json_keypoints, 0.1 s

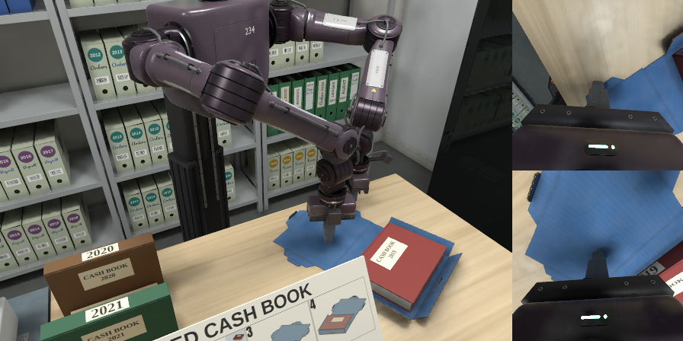R 454 -28 19, 0 0 -100, 70 71 0, 0. L 424 139 14, 0 0 -100, 73 -69 0, 0. Base. Camera 820 -670 693, -58 61 -54, 74 68 -3
{"right": {"points": [453.5, -27.9, 139.0, 446.9, -35.3, 19.0, 461.0, -21.1, 19.0]}, "left": {"points": [423.5, 138.9, 134.0, 430.9, 132.4, 14.0, 416.4, 146.1, 14.0]}, "base": [0.0, 0.0, 0.000]}

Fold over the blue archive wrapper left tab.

{"right": {"points": [448.3, -64.1, 145.5, 441.5, -71.2, 25.5, 455.6, -57.0, 25.5]}, "left": {"points": [423.2, 137.9, 128.5, 430.5, 131.3, 8.5, 416.0, 145.1, 8.5]}, "base": [0.0, -0.1, 0.000]}
